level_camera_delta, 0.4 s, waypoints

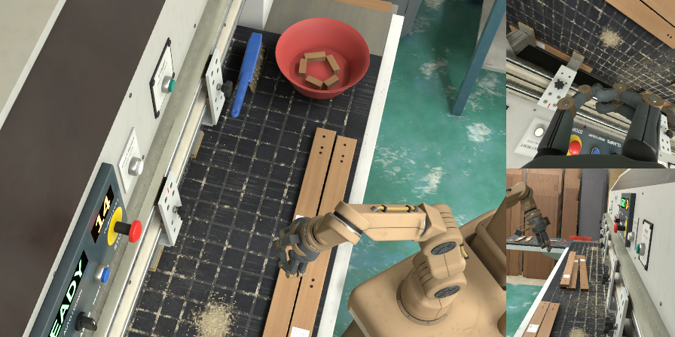R 68 1343 605, -43 88 19, 18 29 -94, 0, tips 0 9 115, 10 12 93, -10 12 93. Camera 1717, 1 87 50, 100 -1 0

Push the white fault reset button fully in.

R468477525503513531500t500490507i500500498m500500498
